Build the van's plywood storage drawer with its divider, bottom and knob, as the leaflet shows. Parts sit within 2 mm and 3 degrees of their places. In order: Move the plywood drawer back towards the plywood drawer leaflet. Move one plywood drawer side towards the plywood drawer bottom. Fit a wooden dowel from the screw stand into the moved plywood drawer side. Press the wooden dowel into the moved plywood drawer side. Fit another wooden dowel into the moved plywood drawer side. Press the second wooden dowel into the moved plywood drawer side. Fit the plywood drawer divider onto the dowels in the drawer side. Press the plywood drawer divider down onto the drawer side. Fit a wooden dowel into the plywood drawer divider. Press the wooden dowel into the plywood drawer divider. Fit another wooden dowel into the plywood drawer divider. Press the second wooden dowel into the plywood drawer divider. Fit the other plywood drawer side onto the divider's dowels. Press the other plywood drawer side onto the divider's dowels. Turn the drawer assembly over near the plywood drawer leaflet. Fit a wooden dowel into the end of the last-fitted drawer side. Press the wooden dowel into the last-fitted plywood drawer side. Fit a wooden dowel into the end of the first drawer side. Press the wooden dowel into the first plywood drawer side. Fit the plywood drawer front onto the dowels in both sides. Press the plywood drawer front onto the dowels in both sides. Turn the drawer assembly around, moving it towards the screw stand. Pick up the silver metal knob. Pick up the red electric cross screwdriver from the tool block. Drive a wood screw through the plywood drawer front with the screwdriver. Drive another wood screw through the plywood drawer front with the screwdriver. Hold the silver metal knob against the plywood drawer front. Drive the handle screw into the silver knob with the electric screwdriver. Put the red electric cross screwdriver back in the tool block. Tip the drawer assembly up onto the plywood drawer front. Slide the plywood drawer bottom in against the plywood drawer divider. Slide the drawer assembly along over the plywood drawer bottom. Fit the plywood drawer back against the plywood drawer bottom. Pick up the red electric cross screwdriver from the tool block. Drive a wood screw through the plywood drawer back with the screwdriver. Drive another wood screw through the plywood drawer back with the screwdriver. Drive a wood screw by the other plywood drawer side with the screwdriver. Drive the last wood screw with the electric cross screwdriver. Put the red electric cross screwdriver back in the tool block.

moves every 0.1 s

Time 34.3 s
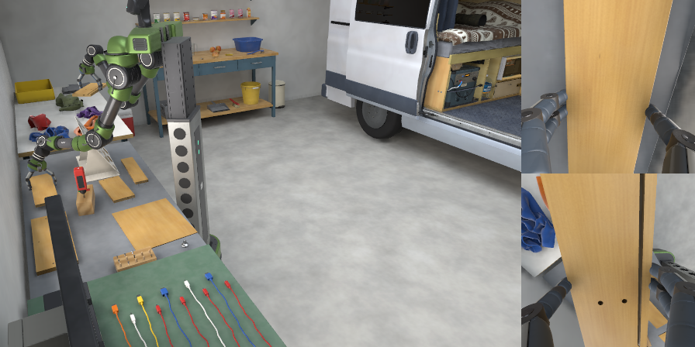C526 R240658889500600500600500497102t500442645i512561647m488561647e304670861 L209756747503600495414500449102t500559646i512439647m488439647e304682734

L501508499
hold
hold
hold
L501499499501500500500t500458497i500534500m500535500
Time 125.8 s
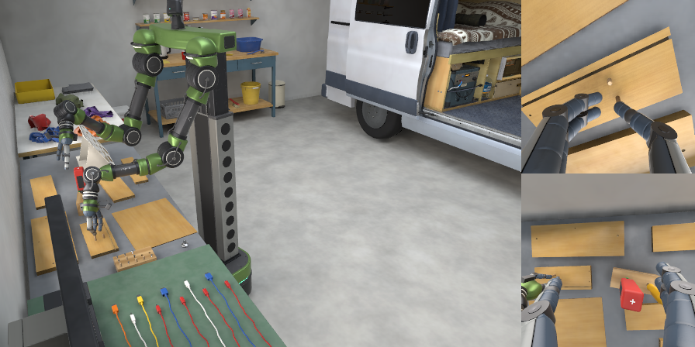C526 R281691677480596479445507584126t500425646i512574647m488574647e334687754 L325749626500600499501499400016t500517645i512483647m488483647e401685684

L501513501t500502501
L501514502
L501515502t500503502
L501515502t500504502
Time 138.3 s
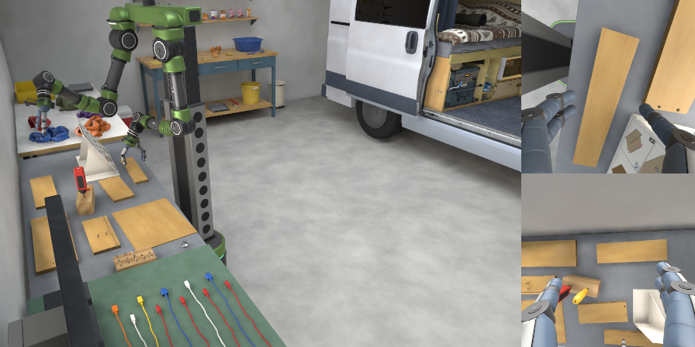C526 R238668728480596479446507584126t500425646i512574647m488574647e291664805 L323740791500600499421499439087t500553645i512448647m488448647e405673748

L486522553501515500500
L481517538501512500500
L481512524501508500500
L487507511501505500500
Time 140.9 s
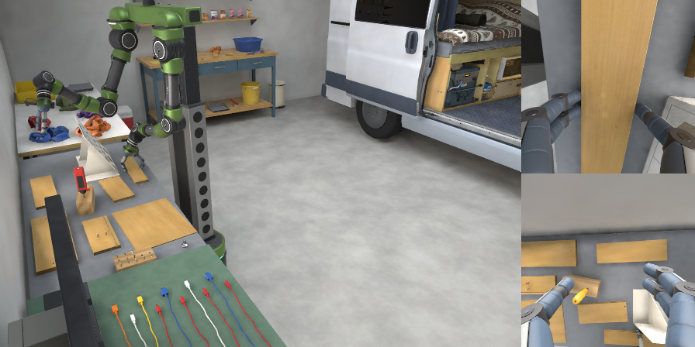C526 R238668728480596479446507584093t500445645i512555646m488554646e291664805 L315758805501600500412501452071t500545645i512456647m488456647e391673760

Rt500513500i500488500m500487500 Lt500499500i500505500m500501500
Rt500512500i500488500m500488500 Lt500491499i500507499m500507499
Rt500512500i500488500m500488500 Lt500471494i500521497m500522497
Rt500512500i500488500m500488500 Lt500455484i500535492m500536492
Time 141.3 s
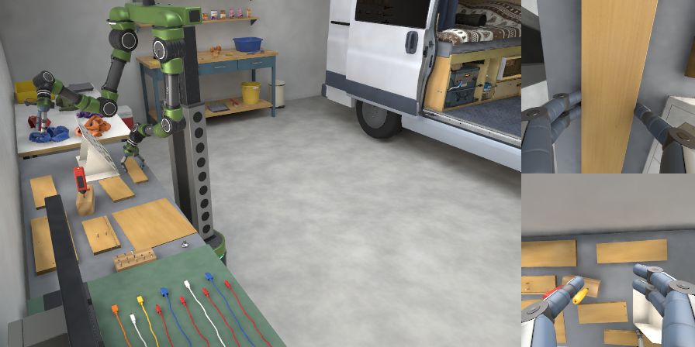C526 R238668728480596479446507584064t500459645i512541647m488540646e291664805 L316758805501600500412501452068t500542645i512458646m488458646e391673760

Rt500512500i500488500m500488500 Lt500451481i500539490m500539490
Rt500512500i500488500m500488500 Lt500451479i500541488m500542488
Rt500512500i500488500m500488500 Lt500452480i500542488
Rt500512500i500488500m500488500
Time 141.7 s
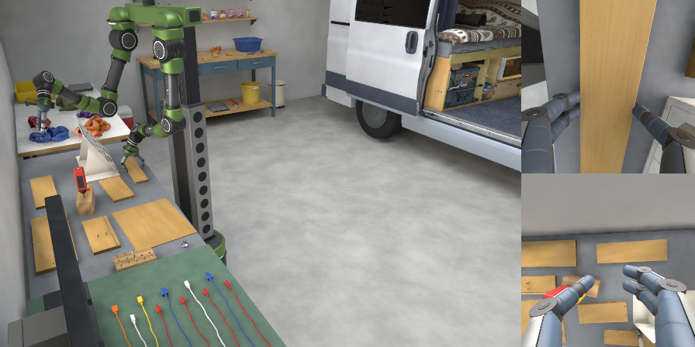C526 R238668728480596479446507584035t500474646i512527647m488526647e291664805 L315758805501600500412501452066t500540644i512457646m488457646e391673760

Rt500502500i500498500m500499500
Rt500505498i500496499m500496499
Rt500501500i500499500m500499500
Rt500504499i500496499m500496499
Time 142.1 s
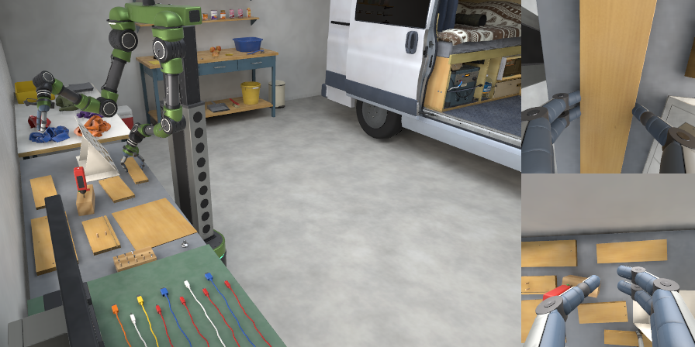C526 R238668728480596479446507584023t500480645i512521646m488520646e291664805 L315758805501600500412501452066t500540644i512457646m488457646e391673760

Rt500505499i500496499m500496499
Rt500501500i500498500m500498500
hold
Rt500503500i500498500m500498500
Rt500499500i500501500m500501500
R503499499t500503499i500498499m500498499 L501498500
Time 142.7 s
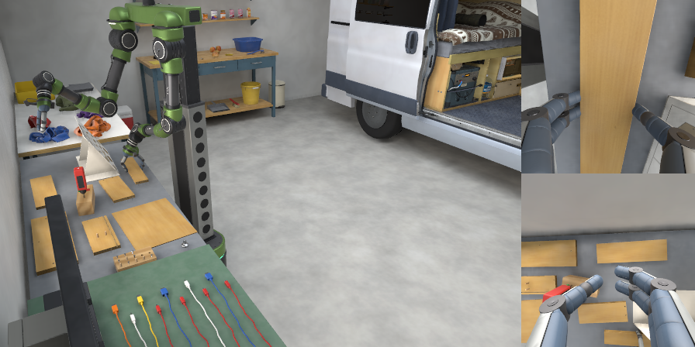C526 R238668728480596479446507584017t500484644i512518646m488517646e291664805 L315758805501600500412501452066t500540644i512457646m488457646e391673760

R509497492500500499500t500498501i500499501m500500501 L501492500
R518495482500500498500i500499501m500500501 L501484501
R530492469500500497500 L502471501
R540489458500500496500 L504459502
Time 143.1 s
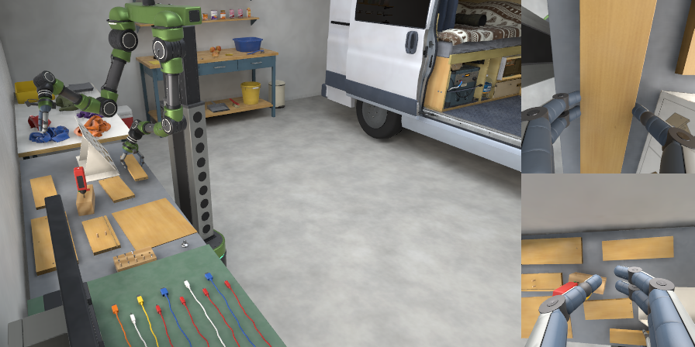C526 R245667721483596479446508584017t500483645i512517647m488517647e291664802 L316752805501600500412500452066t500540644i512457646m488457646e393673759

R548486450499500495500 L510447506498500499500
R552486446499501495500 L516440507495500498500
R554485444499501494500 L519440490490500495500
R554485444499500494500 L518445468485500491500
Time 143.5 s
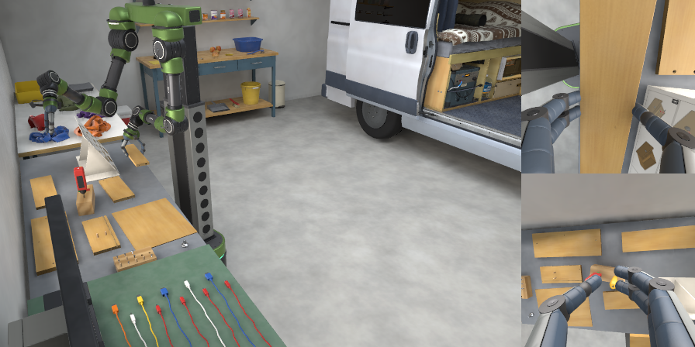C526 R262662702489597479448512584017t500482645i512517647m488517647e294660791 L320732804504600493412500452066t500540644i512457646m488457646e395674757

R554485444499500494500 L515457447481500489500
R554486443499500494500 L511467435479500488500
R554486444499501494500 L508476428478499488500
R554485444499500494500 L505482425478499487500
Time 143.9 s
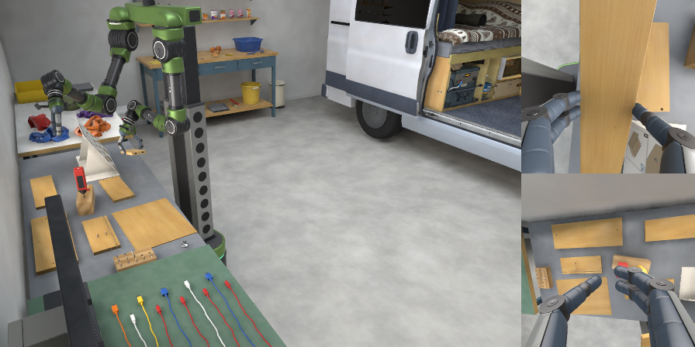C526 R281657682496598479449516585017t500482645i512517647m488517647e299653778 L324720781517594469413500451066t500540644i512457646m488457646e398674754

R554485445499500494500 L504486425478499487500
R554485445499500494500 L502488424478500488500
R553485445499501494500 L502489424478500488500
R553485445499501494500 L501490423478500488500
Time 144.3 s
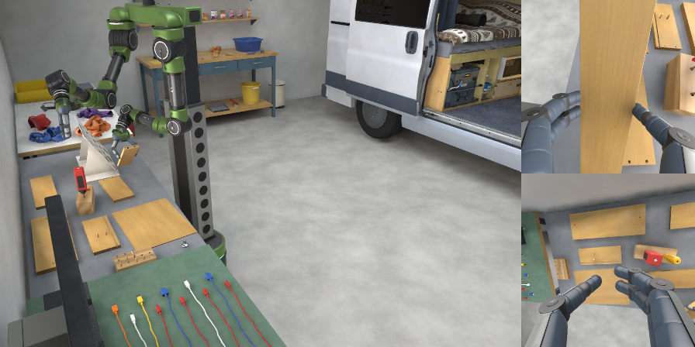C526 R298653664502598479450519585017t500482645i512517647m488517647e305643765 L325716757529582450413501451066t500540644i512457646m488457646e400674753

R553486445498500494500 L500491423478500488500
R553486445498500495500 L499491423478500489500
R549486449498500495500 L499491423479500489500
R544487455499501495500 L499491423479500489500
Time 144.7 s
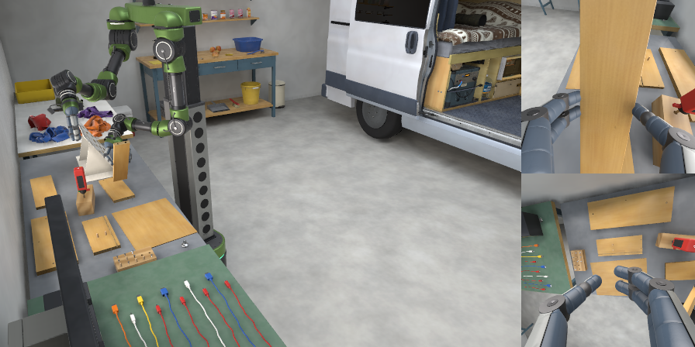C526 R317648644509597478452523585017t500482645i512517647m488517647e312627752 L325713730540562433413501450066t500540644i512457646m488457646e402674754

R533490466499501496500 L499492423479500489500
R523493477 L498491424480501489500
R512495488 L498491424481501489500
L498490424481501489500
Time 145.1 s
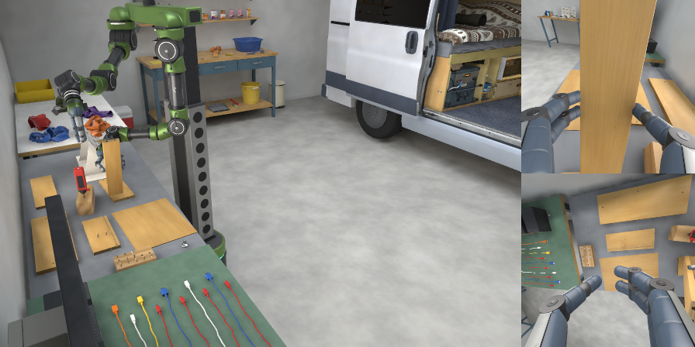C526 R327646633512597478454525585017t500482645i512517647m488517647e316614746 L325709698548536420414501449066t500540644i512457646m488457646e399674755

L499490423482501490500
L500490423483501491500
L501490422485501492500
L502491422486501492500
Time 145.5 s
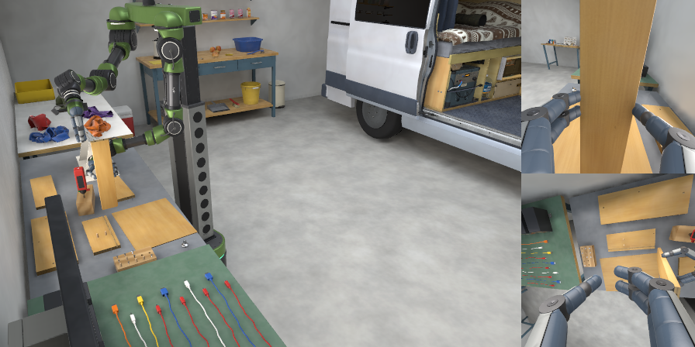C526 R327645633512597478454525585017t500482645i512517647m488517647e316614746 L325705671551515415414500449066t500540644i512457646m488457646e393674753

L504491422488501493500
L505492423490501494500
L505494428493501496500
L505495435495501497500
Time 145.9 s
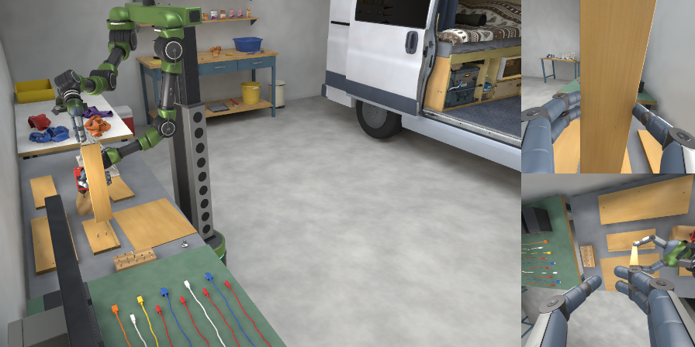C526 R327646633512597478454525585017t500482645i512517647m488517647e316614746 L327703644551502414414500449066t500540644i512457646m488457646e383672746

L504497450
L503498465
L501499481
L501498491
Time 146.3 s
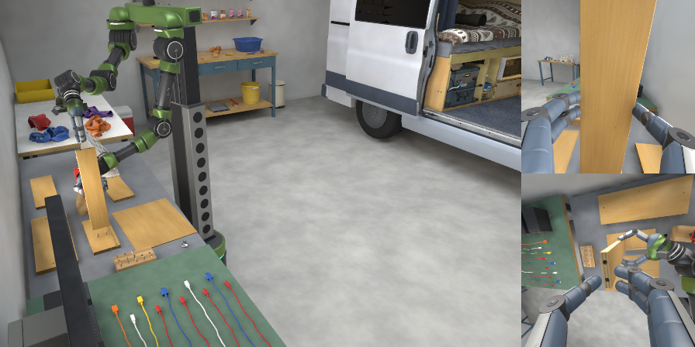C526 R327646633512597478454525585017t500482645i512517647m488517647e316614746 L328702632551500414414500449066t500540644i512457646m488457646e378670740

hold
hold
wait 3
L499498502
R499498503 L499498503
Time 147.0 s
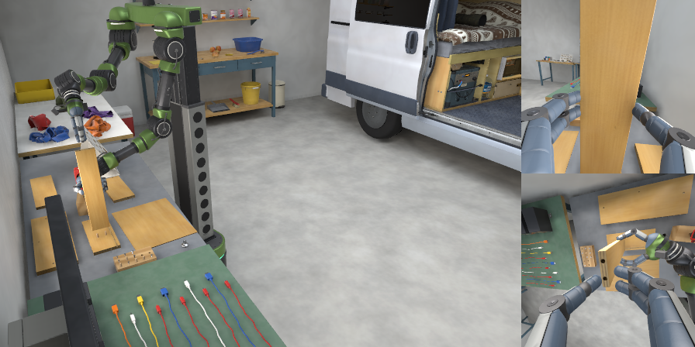C526 R327646633512597478454525585017t500482645i512517647m488517647e316614746 L328702631550500414414500450066t500540644i512457646m488457646e378670739

hold
hold
L500498502
hold
hold
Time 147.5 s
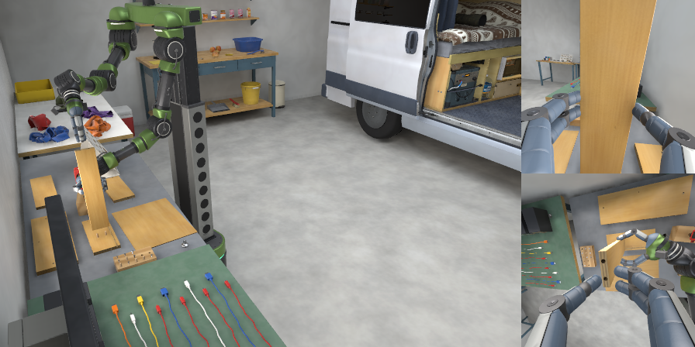C526 R327645633512597478454525585017t500482645i512517647m488517647e316614746 L328702632550500414414500450066t500540644i512457646m488457646e378670739

L500505501499498499500
L499511500499497499500
L498512500
L498509500499499500500
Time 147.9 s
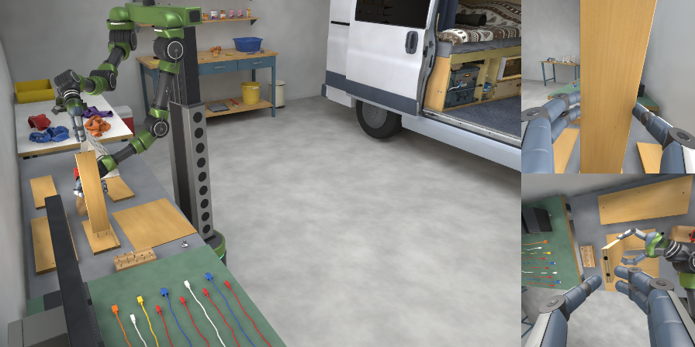C526 R327645633512597478454525585017t500482645i512517647m488517647e316614746 L328706631553499415415500447066t500540644i512457646m488457646e375669737

L500506501
R501499503 L500505502
R501499503 L501505502
L500504502
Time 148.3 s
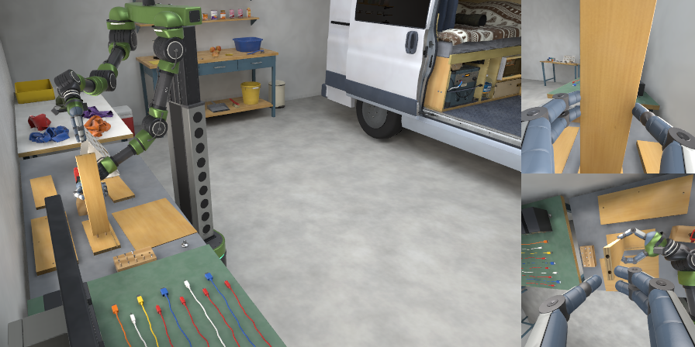C526 R327645633512597478454525585017t500482645i512517647m488517647e316614746 L327708631553499415415500447066t500540644i512457646m488457646e373669736

L500502502
Lt500453481
hold
L501501501
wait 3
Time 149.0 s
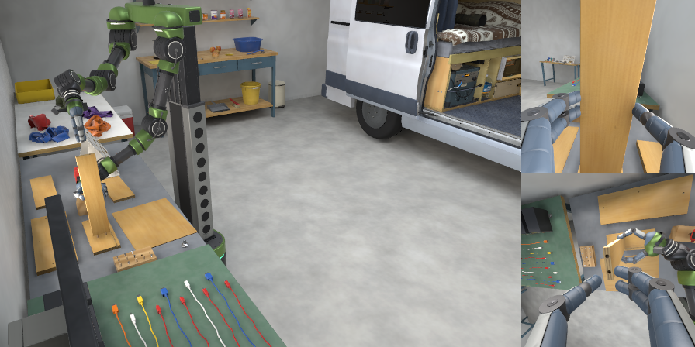C526 R327645633512597478454525585017t500482645i512517647m488517647e316614746 L327709631552498415415500448066t500540644i512457646m488457646e373668736

R500510502
R500523502499500499500
R500534503
R499537503
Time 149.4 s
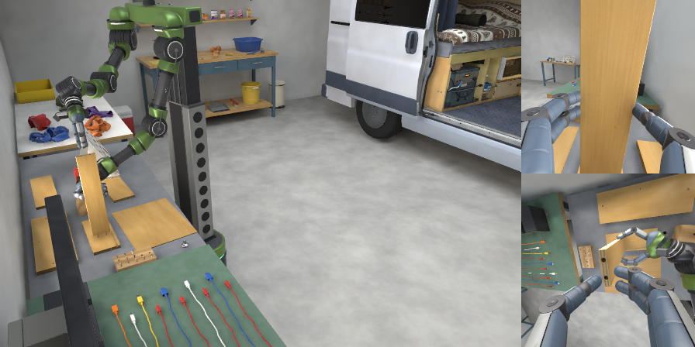C526 R327654634513597477454526585017t500482645i512517647m488517647e316617747 L327709631552498415415500448066t500540644i512457646m488457646e373668736

R499530502
R500521502
R500513502 L500503502
R500510502 L500506502
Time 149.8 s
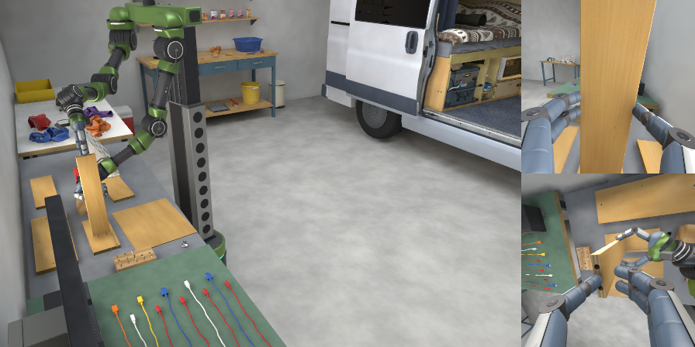C526 R327660633513596476454527584017t500483645i512517647m488517647e316619748 L327709631552499415415500448066t500540644i512458646m488457646e373668735

R500512503 L500507502
R500514503t500499501 L500509502
R499516502t500498501 L500511501
R499518502 L500512501
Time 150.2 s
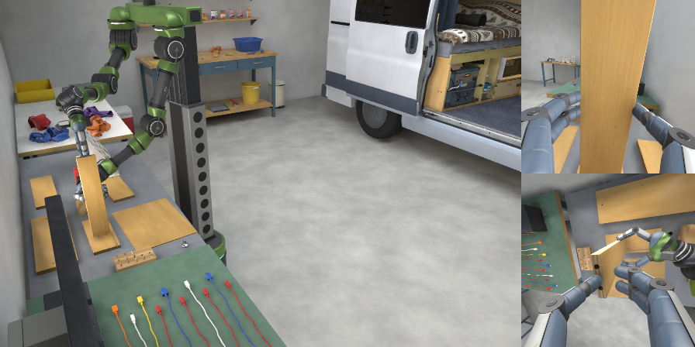C526 R327661633513596475454528584017t500482645i512517647m488517647e316619748 L327710631552498415415500448066t500540644i512457646m488457646e371667734

R500519502 L500513502
R500521502 L501515502
R500523502t500499502 L501516502
R500524502 L501518502
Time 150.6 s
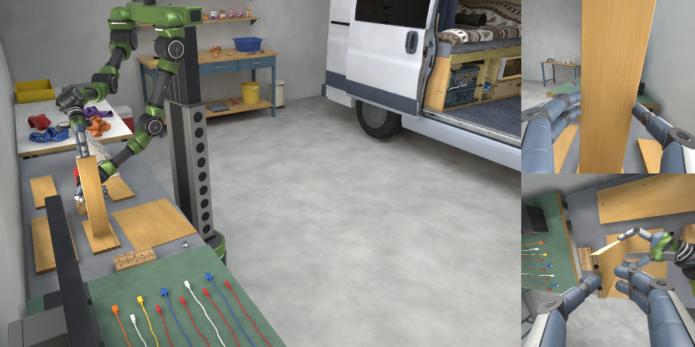C526 R327663633514595473454530584018t500482644i512517647m488517647e315619748 L327712631553497415415499447066t500540644i512458646m488457646e369666732

R500527502504499501500 L501518501
R500528502 L501518501
Rt500499503
R500528502
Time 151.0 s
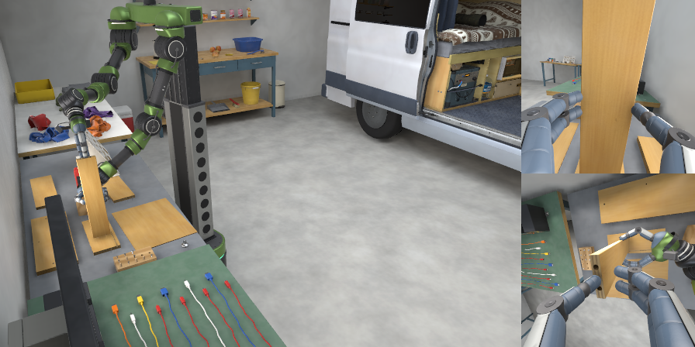C526 R327663633515595472454531583018t500481645i512517647m488517647e315619748 L327714632553497415415499447066t500540644i512458646m488457646e367665731

hold
Rt500500503
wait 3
R500529503 L501512501
R500530503 L501514501
R500531502t500500502 L501515500
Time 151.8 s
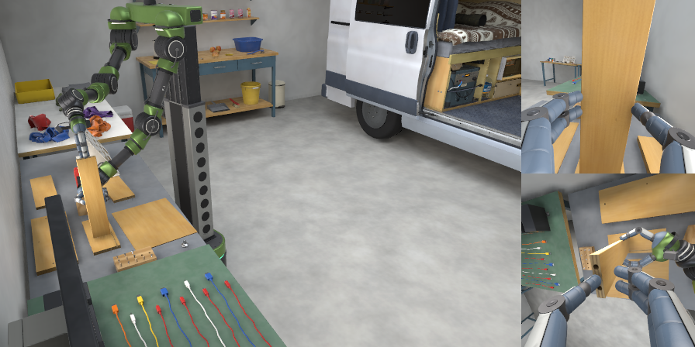C526 R327663633515595472454532583018t500481646i512517647m488517647e315620748 L327715632553497415415499447066t500540644i512458646m488458646e366665730

R500531502 L501515500
R500531502
hold
Rt500501502
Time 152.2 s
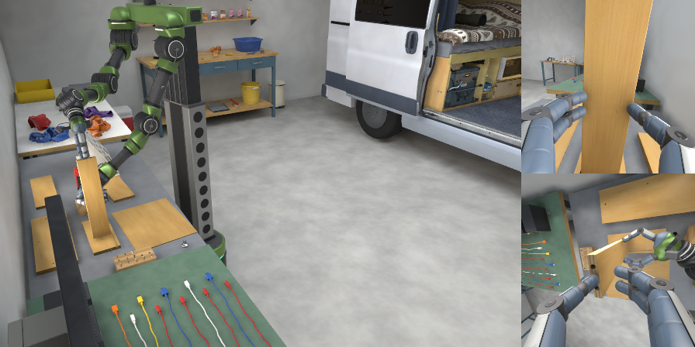C526 R327663633515595471454532583022t500478647i512517647m488517647e315620748 L327717633552497415415500448053t500533643i512463646m488463646e365664729

Rt500505501 Lt500457480i500537488m500538488
Rt500507500
hold
Rt500509500
Rt500509499
Rt500510499
R500529504t500510499 Lt500458481m500538488
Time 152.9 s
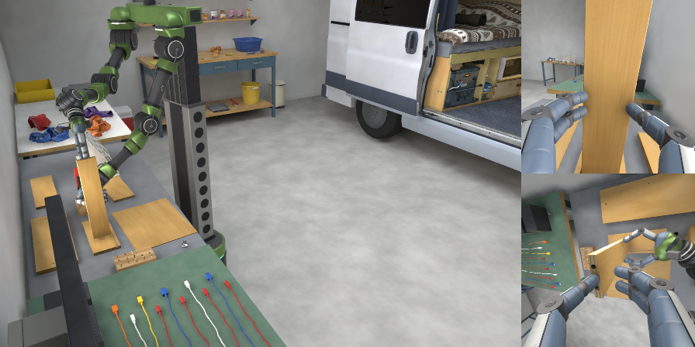C526 R327663633515594471454533583021t500479646i512517647m488517647e315620748 L327717633553497415415500447053t500533643i512463646m488463646e365664729

R500520504t500511499 L502503499501500500500t500470490i500526494m500527494
R500510504 L500499502500499500500t500497501i500503500m500504500
R501499503t500511498 L499498503t500517503i500487501m500487501
R501489503t500510498 L498498505t500521502i500483500m500483500
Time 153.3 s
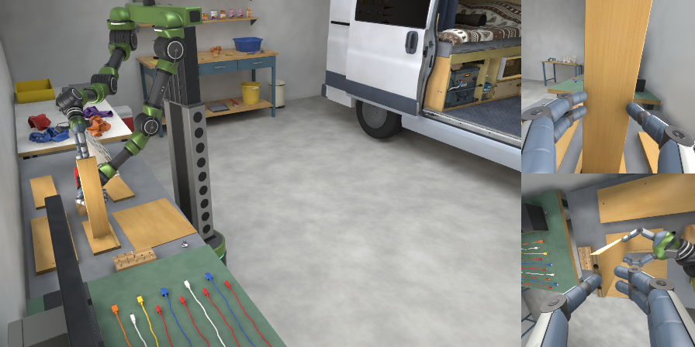C526 R327663633514596475454529584017t500483646i512517647m488517647e315620748 L326717633553497415415500447063t500539646i512458647m488458647e366665731

R501481504 L495498511t500525501m500483500
R501474504t500504499 L490498520t500512499i500493499m500493499
R501479505t500495500 L485498530t500502500
Rt500493501 L482499534t500497500m500501500
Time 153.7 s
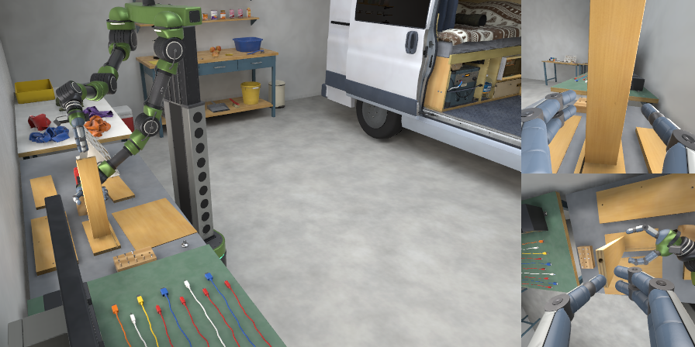C526 R327656633513596477453527584013t500487645i512517647m488517647e316618747 L322717640553498415415500447091t500555646i512448646m488448646e366666734

L483500530
Rt500496500 L486501523
Rt500498500 L492501515
hold
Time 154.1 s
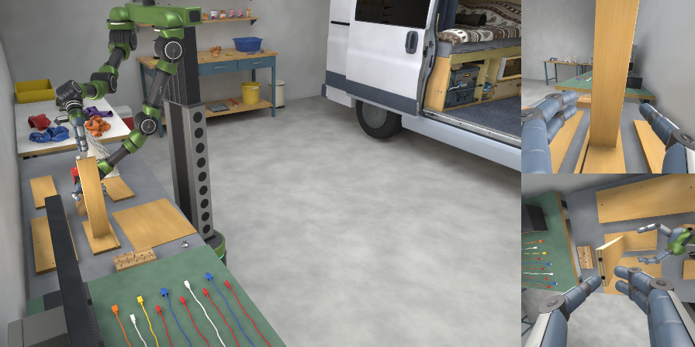C526 R327656633513597477453526584018t500482645i512517647m488517647e316618747 L318717647553498415415500447088t500553646i512448646m488448647e363665736

L498499505
hold
hold
L500499501
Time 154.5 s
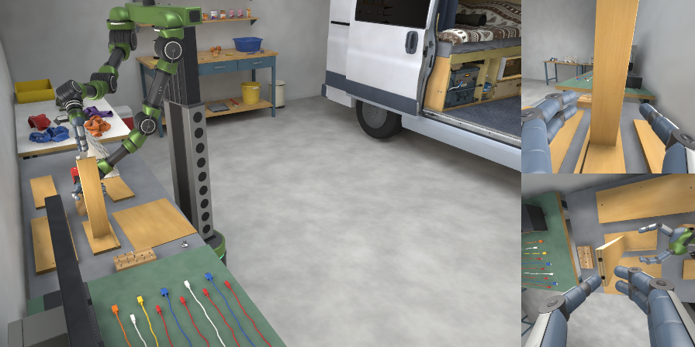C526 R327656634513597477453526584018t500482646i512517647m488517647e316618747 L317717648553497415415500447088t500553646i512448646m488448647e363665736

hold
hold
hold
hold
